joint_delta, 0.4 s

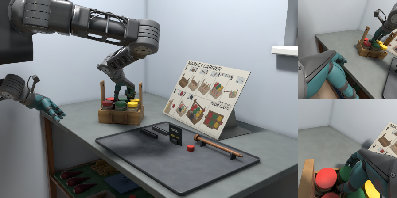R joints 76 42 -106 108 30 -59 100, 534 -112 87, 2 17 -99, 99 -13 0, 58, tips 15 10 125, 24 82 125, 6 83 126, -10 42 58. L joints -2 16 -90 122 -51 -98 140, 193 -81 84, 40 -56 -72, -71 -69 15, 96, tips 15 12 123, 21 -106 124, 4 -106 125, -13 -107 122. Torso joints 429. Base. Camera -543 -1120 474, 76 60 -25, 62 -78 0

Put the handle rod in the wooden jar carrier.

R514510509519518487489499t500501500i500500500m501500500r500498508 B500500500
